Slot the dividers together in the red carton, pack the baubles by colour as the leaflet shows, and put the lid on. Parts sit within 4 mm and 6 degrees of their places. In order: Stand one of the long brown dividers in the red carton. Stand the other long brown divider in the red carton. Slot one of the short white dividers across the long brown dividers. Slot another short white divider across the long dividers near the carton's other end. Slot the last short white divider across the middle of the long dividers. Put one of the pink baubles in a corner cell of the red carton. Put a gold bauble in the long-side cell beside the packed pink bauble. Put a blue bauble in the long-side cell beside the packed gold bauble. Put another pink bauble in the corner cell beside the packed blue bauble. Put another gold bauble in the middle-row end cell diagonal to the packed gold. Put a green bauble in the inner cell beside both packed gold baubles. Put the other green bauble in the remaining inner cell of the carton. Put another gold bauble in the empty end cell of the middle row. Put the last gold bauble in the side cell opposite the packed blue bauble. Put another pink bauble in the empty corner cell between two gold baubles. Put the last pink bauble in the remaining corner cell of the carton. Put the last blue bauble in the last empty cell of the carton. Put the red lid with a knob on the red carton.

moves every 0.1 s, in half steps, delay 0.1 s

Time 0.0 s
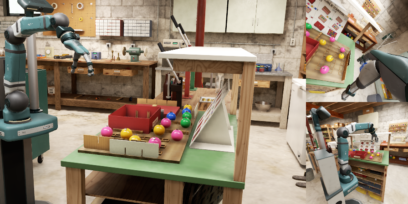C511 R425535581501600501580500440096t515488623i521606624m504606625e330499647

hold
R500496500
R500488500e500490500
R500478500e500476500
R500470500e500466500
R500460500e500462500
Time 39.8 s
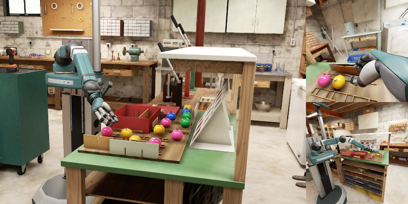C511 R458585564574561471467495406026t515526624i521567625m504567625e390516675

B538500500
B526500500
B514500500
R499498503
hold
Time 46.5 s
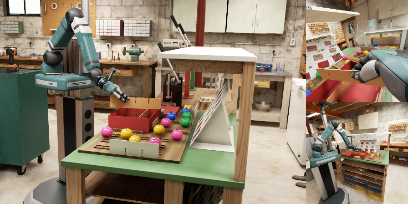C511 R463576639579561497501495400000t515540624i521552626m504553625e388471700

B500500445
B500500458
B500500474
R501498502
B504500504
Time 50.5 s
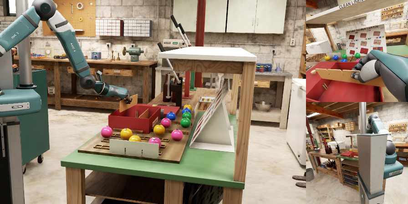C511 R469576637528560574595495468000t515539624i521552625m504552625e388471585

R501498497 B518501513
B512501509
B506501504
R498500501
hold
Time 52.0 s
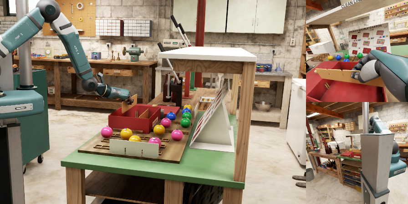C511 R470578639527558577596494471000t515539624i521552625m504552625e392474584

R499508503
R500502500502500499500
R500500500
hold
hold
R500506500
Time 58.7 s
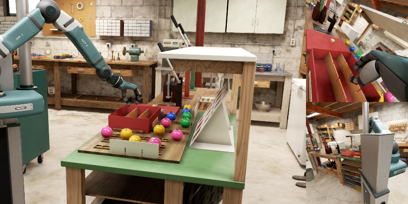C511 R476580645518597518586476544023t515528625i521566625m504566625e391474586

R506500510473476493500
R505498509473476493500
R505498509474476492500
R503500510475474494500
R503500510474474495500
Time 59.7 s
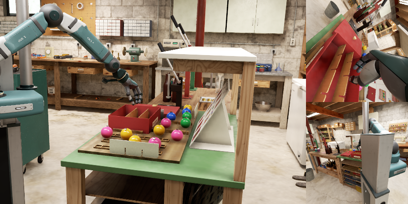C511 R480580648531593482551500586023t515528625i521566625m504566625e393478591

R505500509478474494500
R505500509478472494500
R504500507478472494500
R504500507478472494500
R504500507478470494500
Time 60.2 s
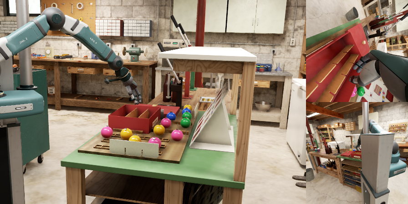C511 R482580650542586472527517595023t515528625i521566625m504566625e394481593

R504502507478470494500
R506502506479470496500
R506500506479470496500
R503500505481470495500
R503502505482472497500
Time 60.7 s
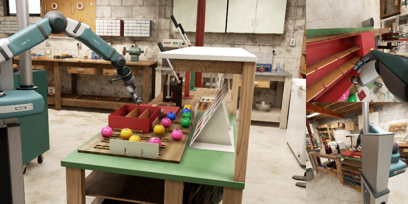C511 R484580652556577470498538593023t515528625i521566625m504566625e395485595

R502500503485478498500
R504500502490486499500
R501500502496492500500
R500500500
hold
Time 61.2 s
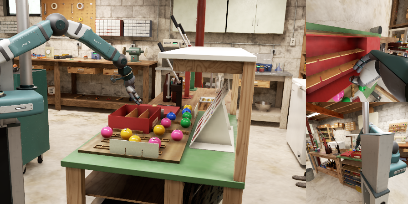C511 R484580652559575470489544589023t515528625i521566625m504566625e396487596

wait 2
B500500499
B500500493
B500500482
B500500470
R501500497 B500500458
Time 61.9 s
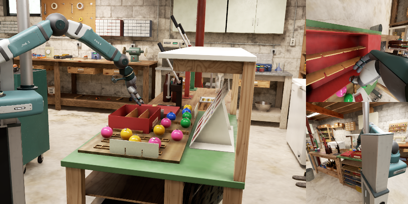C511 R488580644557575467494544590023t515528625i521566625m504566625e397487593

R501500497 B500500448
R501498497500500500500 B500500440
B500500433
R499500498 B501500428
R499500498 B501500425
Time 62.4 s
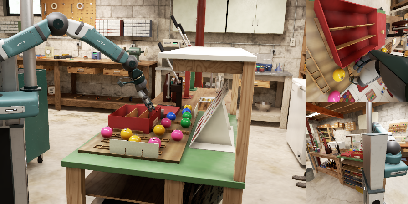C511 R502580605548575455515544589023t515528625i521566625m504566625e402487576

B501500424
B501500426
B501500429
B501500435
B501500442
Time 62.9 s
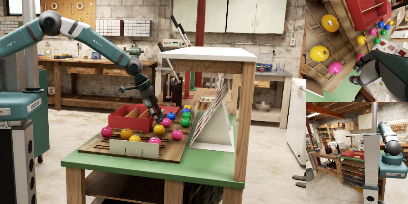C511 R506580556534575443539544581023t515528625i521566625m504566625e402487556

B501500452
R499500503 B501501462
B502501474
B501501486
R501498502 B498501497
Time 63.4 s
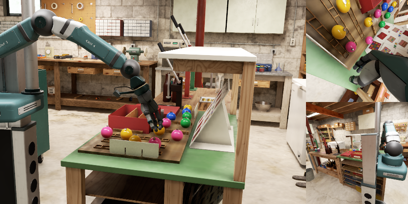C511 R503580534527575439549544576023t515528625i521566625m504566625e400487547

B491501507
R499500503 B481500517
B469500527
R500500504 B459499536
R500498504 B451498543
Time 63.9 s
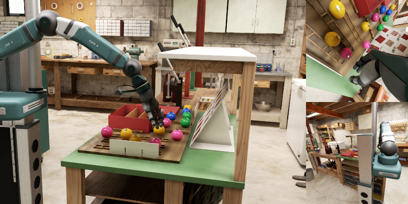C511 R506580554529575441546544578023t515528625i521566625m504566625e402487563

R499498503 B445497548
B439496549
R498500501 B435495550
B434495549
B434495547
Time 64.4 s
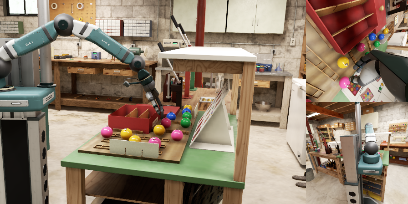C511 R508580617538575446532544584023t515528625i521566625m504566625e404487609

B435495544
B439495540
B445496535
B452497528
R500498496 B460497522
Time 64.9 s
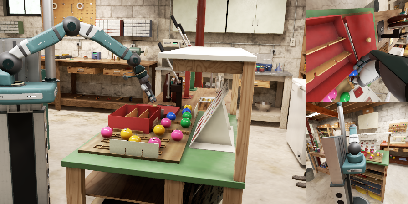C511 R500580676546575453519544588023t515528625i521566625m504566625e398487651

B470497517
R501500497 B480498509
B491498501
R500500496
hold
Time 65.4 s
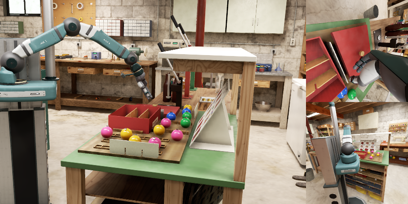C511 R497580689548575454516544588023t515528625i521566625m504566625e396487662

hold
hold
hold
hold
hold
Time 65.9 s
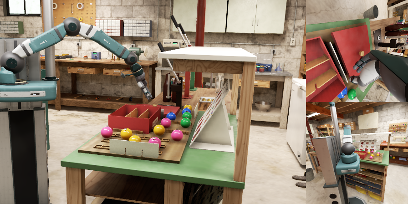C511 R496580690548575454516544589023t515528625i521566625m504566625e395487663

R500520500 B500500500
R501540497
R501546497
R499540498501500497500
R499522498
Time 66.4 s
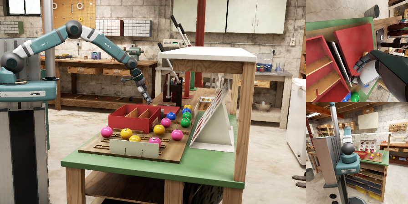C511 R497589690548575455516543589023t515528625i521566625m504566625e398491663

hold
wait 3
R498502501
R499506498
R499510498
R499512498
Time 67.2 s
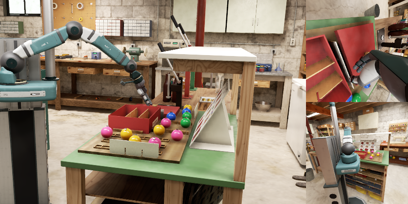C511 R496591690549575455516543589023t515528625i521566625m504566625e398492663

R500510500
R500510500
R500510500
R500512500
R500512500
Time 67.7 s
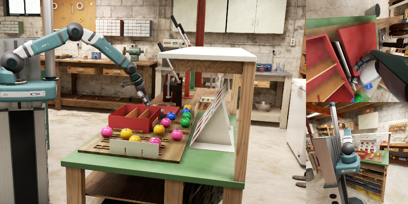C511 R496594690549575455516543589023t515528625i521566625m504566625e399493663

R500510500
R500510500
R498510501
R500510504501502502500
R501510506
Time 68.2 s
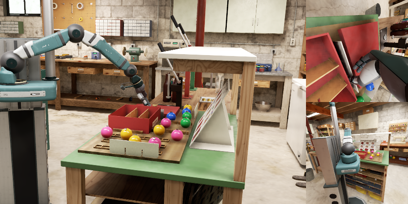C511 R496597690548575455516543589023t515528625i521566625m504566625e400495664

R500508504499500503500
hold
hold
hold
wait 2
R501502502t500507500i500495500m500495500
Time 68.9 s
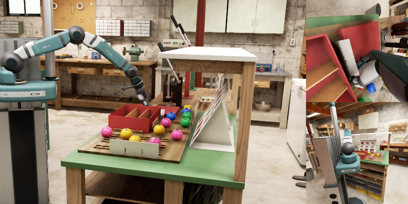C511 R497599691547575454516544589023t515528625i521566625m504566625e401497664

R502504503
R503504505501502502500i500494500m500495500
R500504504t500506500i500494500m500495500
R500506504t500505500i500494500m500495500
R500504504501500502500t500505500i500494500m500495500
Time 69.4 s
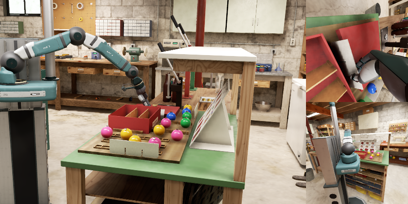C511 R497600692546576454516543589006t515537625i521557626m504558625e401499665

Rt500506500i500494500m500495500
Ri500494500m500495500
R500500500500500500500t500504499i500497499m500499500
R500498500t501510496i499494497m500498498
R500486500t502517493i499491495m501497497
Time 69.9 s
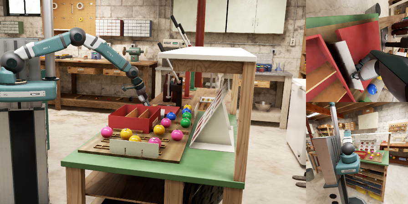C511 R497600692545576454516543589000t515540625i522554626m504555626e401499665

R499466498t502518493i499489495m501495497
R499442498m501494497
R501422497500502500500t502516494
R500410493502504499500
R501404486503506498500
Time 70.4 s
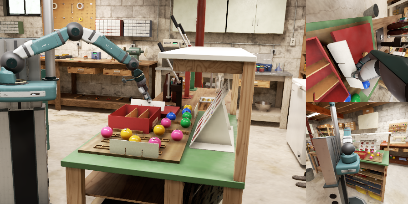C511 R497583691545576454518543589000t515541624i522553625m505555625e397490663

R503404473505512497500
R504412460509518495500
R508436447511522491500
R509464437513526490500
R509484432515528491500
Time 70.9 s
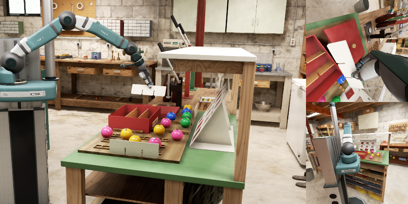C511 R499564680542578454536533587000t515541624i522553625m505555625e391478656

R508496430514528489500
R508502430516528488500
R508504430516528488500
R508506430516528488500
R508508430516528488500
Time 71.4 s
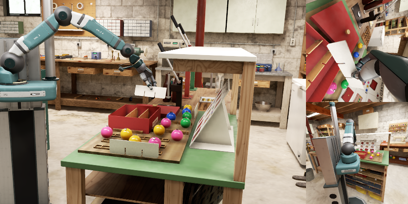C511 R501564662538581455561515578000t515541624i522553625m505555625e389474648

R508512430515526486500
R508516430515526486500
R506526431515526486500
R504538437514524489500
R504542456509516492500
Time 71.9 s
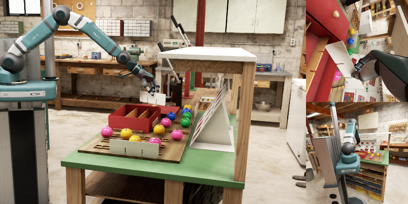C511 R503572642537583459580495560000t515541624i522553625m505555625e391475642

R502536476504508495500
R499522491
Rt503516494
R499500498499500498500
hold
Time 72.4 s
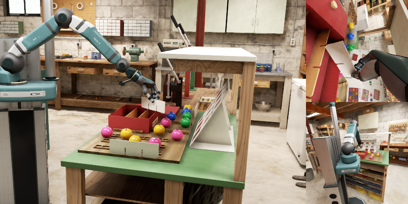C511 R503576641538583459581493559000t515541624i522553625m505555625e393477640

hold
hold
R493498481500504500500
R487498459501508502500
R481498432503512501500
R475498410502516499500
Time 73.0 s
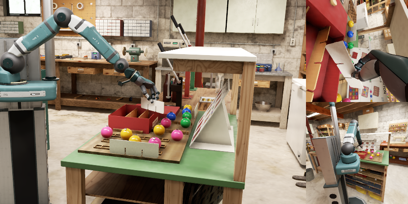C511 R501576632535583457584492554000t515541624i522553625m505555625e391476637

R470498399503520501500
R468498396503520501500
R470496395502520499500t504516494
R470496395502520499500
R470498395501520502500
